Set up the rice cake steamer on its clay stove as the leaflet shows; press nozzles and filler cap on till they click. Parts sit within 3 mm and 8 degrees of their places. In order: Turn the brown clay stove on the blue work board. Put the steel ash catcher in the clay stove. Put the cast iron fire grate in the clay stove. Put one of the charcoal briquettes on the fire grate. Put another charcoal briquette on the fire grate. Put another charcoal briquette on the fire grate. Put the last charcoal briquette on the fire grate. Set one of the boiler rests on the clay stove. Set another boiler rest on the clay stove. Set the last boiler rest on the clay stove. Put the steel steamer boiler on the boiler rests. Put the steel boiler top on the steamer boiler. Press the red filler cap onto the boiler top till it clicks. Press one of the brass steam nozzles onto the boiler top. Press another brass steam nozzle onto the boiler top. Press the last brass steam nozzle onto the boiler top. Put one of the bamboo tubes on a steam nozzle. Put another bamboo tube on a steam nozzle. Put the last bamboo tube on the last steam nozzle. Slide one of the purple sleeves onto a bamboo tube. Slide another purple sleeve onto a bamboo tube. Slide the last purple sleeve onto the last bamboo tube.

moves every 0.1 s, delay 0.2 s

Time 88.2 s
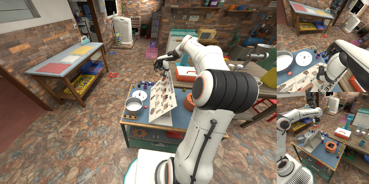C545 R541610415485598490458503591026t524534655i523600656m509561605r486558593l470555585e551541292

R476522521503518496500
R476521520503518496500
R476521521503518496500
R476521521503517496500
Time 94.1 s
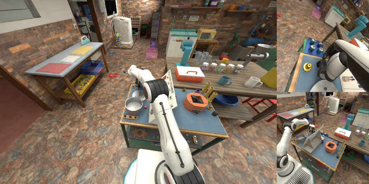C545 R505669453500600501550499586012t525542655i525589656m509562591r486559581l470558574e522573326

R525455489502514499500
R527454487502516499500m500501499r500501499l500501500
R529455485501517498500
R531457483500517498500
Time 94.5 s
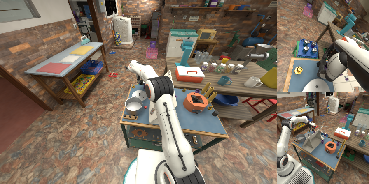C545 R513652450500600505565496576012t525542655i525588656m509563589r486560580l469559572e525564320

R533459482500517498500
R535460481500518498500
R535462480500518498500
R536463480500519499500
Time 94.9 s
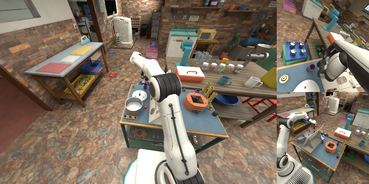C545 R527634443503600507582493557013t525542655i525588656m509564589r486561580l469560572e528558315

R536464480500519499500
R536465479500519498500
R536467479500519498500
R536468479499519499500
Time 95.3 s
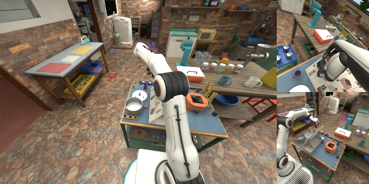C545 R543617433506600507595492529013t525542655i525588656m509564589r486561580l469560572e532554312

R536471479499519499500
R536475479499519499500
R536480479499519499500
R536484479499519500500
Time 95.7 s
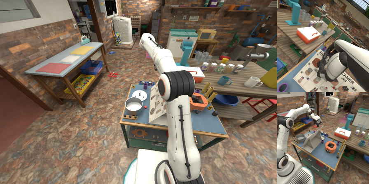C545 R557606425508599507600491505013t525542655i525588656m509564589r486561580l469560572e535554313

R535490479498519501500
R535494478498519501500
R534500479499519501500
R534505478499519501500
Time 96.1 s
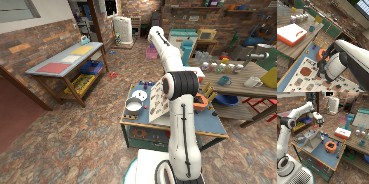C545 R573600415508600503596493473013t525542655i525588656m509564589r486561580l469560572e541556315

R534511478499519501500
R534516478499519501500
R535520478498519502500
R535524478498519502500
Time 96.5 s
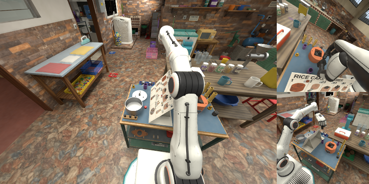C545 R587604407507600502585495448013t525542655i525588656m509564589r486561580l469560572e547557316

R533526478499519502500
R533527477500519501500
R533527477500518501500
R532529477499518502500
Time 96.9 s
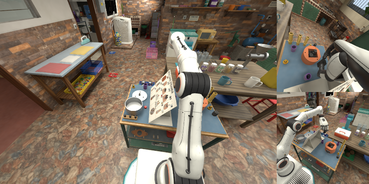C545 R600613399504600500569497428013t525542655i525588656m509564589r486561580l469560572e555559317

R532530477500518502500
R530530477500518501500
R526526480500515501500
R520520484500511501500
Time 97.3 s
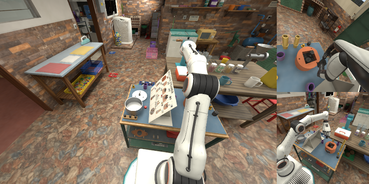C545 R614626389502600500547499412013t525542655i525588656m509564589r486561580l469560572e564561318

R512511490501507500500
R505504495
hold
hold
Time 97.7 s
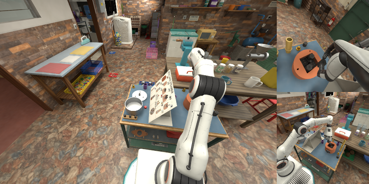C545 R621634384500600500533500406013t525542655i525588656m509564589r486561580l469560572e568562317

hold
hold
R499499499
R498500499
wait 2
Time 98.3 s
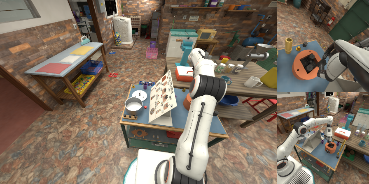C545 R621634384501600500533500406013t525542655i525588656m509564589r486561580l469560572e568562317

hold
R508503502501502499500
R517508504502504498500
R524512506504504497500
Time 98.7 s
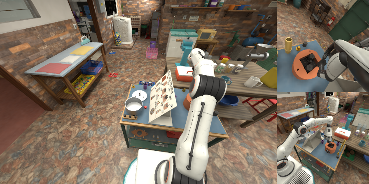C545 R622635385502600500532500405013t525542655i525588656m509564589r486561580l469560572e568563318

R528512508505504496500
R528512508505505495500
R524513507504504496500
R515515505503502497500
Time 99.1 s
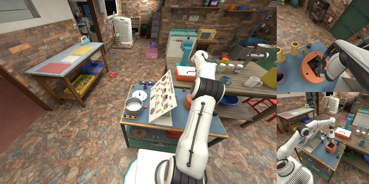C545 R634641388507600505525503403013t525542655i525588656m509564589r486561580l469560572e574570321

R507518502502501498500
R501520500
R499520499
R499517499
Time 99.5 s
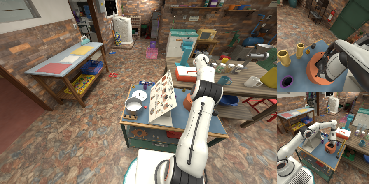C545 R638650390509599507523505403013t525542655i525588656m509564589r486561580l469560572e576574323

R500514499
R499507499
R499502499
hold
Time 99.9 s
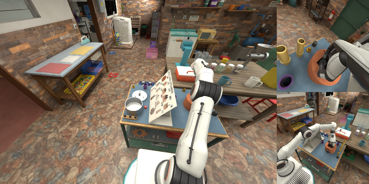C545 R639655390510599507523505403013t525542655i525588656m509564589r486561580l469560572e576574324

hold
Rt500508497i501492497
Rt501500500i500499500
R499502499t500499500i500501500
Rt500498500i500502500
Rt500497500i500503500
R500498500t499497500i499504500
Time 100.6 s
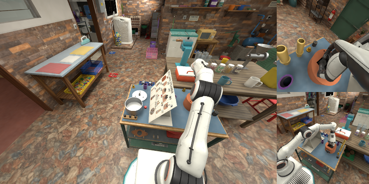C545 R638655390510599508523505403014t525541655i525588656m509564589r486561580l469560572e576574324

R500488499t499492501i498511501m500499506r500499502l501497503
R501477498501499500500t499494500i499510501m500499508r500497509l500498504
R506469493500495501500i499506500m500499508r500499507l501497508
R512468487499491501500i500501500m499500509r500499504l501499505
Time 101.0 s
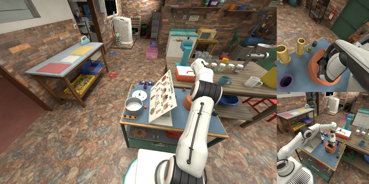C545 R638652390510599508523505403024t524535655i524597656m509563592r486560581l469558574e575573323

R518479480499487502500m499500508r500500503
R522492477498484502500t500501500m500500506l501500502
R525500475498483502500r500500503l500500502
R524503476498482501500r500500503l500500502
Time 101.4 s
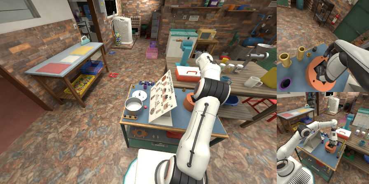C545 R645642383506600508538505408027t524533655i524600656m509562603r486558589l469556580e576563315

R523505475498482501500r500500503l500500503
R523507475497483501500r500499502
R524510476497483501500r500499502
R523515477498483501500l501499501
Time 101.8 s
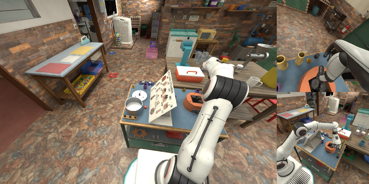C545 R656645372501600505564503424026t524534655i524600656m509562605r486558593l469556584e576556306

R522522477498483500500
R520528479498485499500
R512527486499491499500
R505522493500496499500
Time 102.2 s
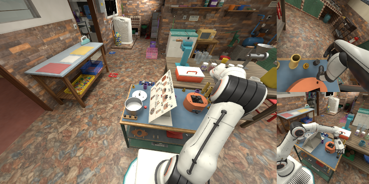C545 R665652363498600501580502440026t524534655i524600656m509562605r486557594l470555585e578552300

R501512498
R499504499
hold
hold
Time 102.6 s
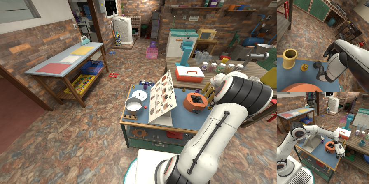C545 R668661360499600501584502445026t524534655i524600656m509562605r486557594l470555585e579553300

R500510499
R501521499500500499500
R501526499
R500522499501500499500
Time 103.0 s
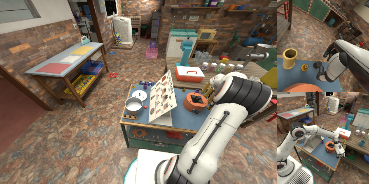C545 R668665360499600500583501445026t524534655i524600656m509562605r486557594l470555585e580555302

R499512499
hold
hold
R499499499
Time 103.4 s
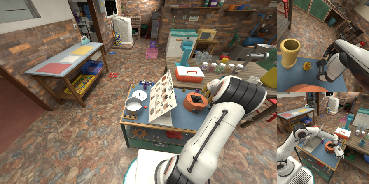C545 R668671360500600501583500445026t524534655i524600656m509562605r486557594l470555585e581556303

Rt500504500i500497500
Rt500506500i500495500
Ri500495500
Ri500495500
Rt500502500i500495500
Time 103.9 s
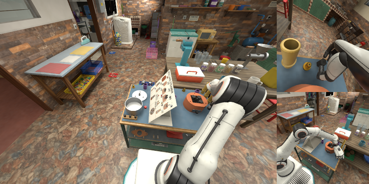C545 R668671360500600501583500445020t524538655i524596656m509562605r486557594l470555585e581556303

Ri501495500
Rt501502500i501495500
Rt500498500i500499500
Rt501504498i501495497m500500498r500500498l500501498
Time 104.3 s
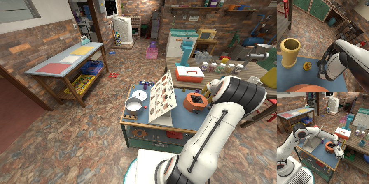C545 R668671360500600501583500445015t524541655i525591657m509562605r486557594l470555585e581556303

Rt501511495i502489494m500499495r500500496l501500496
Rt501516494i502486493r500500496l501501496
Rm500500495r500500496l501501496
Rt502516495i503485494m500500496r500500496l501501496
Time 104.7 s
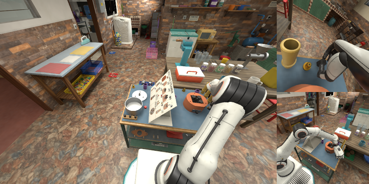C545 R668671360500600501583500445012t524542654i525588655m509562601r486557591l470556582e581556303

Rm500500496r500500496
Rm500500496r500501496l500501497
R499498499m500500496r500501496l500501497
R499489499m500500496r500501496l500501497
